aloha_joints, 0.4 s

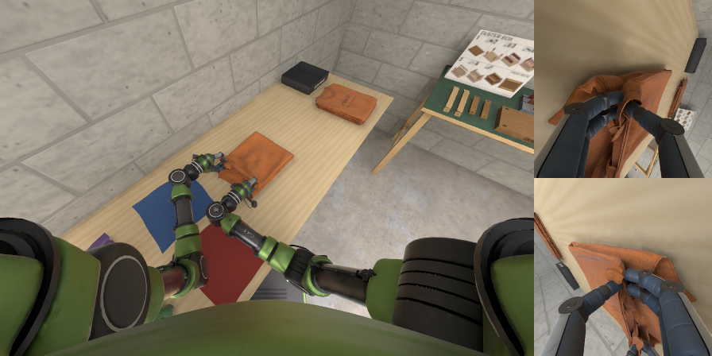R joints -58 14 82 -87 -96 -84, 508 66 48, 65 -33 -68, -46 54 -70, 2, tips 0 -9 142, 12 10 145, -12 11 145. L joints 18 4 93 82 -57 102, 639 216 51, 58 -47 -67, 54 -40 74, 0, tips 0 7 143, 12 -7 145, -12 -7 145. Torso joints 570. Base. Head 0 58. Camera 102 2 761, 53 0 -85, 0 -100 0
[0.314, 0.076, 1.629, 1.438, -0.991, 1.777, 0.00, 0.000, 0.007, 0.143, 0.012, -0.007, 0.145, -0.012, -0.007, 0.145, -1.014, 0.236, 1.431, -1.510, -1.667, -1.458, 0.02, 0.000, -0.009, 0.142, 0.012, 0.010, 0.145, -0.012, 0.011, 0.145, 0.570, 0.000, 0.000, 0.000, 0.000, 1.011]

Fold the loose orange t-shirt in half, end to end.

[0.317, 0.076, 1.643, 1.413, -0.998, 1.802, 0.15, 0.000, 0.018, 0.145, 0.012, -0.017, 0.147, -0.012, -0.017, 0.146, -1.016, 0.236, 1.436, -1.507, -1.670, -1.463, 0.20, 0.000, -0.022, 0.145, 0.012, 0.020, 0.146, -0.012, 0.021, 0.147, 0.570, 0.000, 0.000, 0.000, 0.000, 1.012]
